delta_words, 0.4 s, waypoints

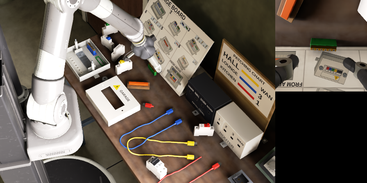R 69 1446 1303, 34 93 18, -48 1 88, 83, tips 0 -54 176, 30 123 158, 0 52 178, -30 124 157. Camera 1521, 0 79 62, 100 0 0

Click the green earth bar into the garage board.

R left 2 down 4 away 4 tipaway 0 open 1t500500500i500502498m500500500r500500500
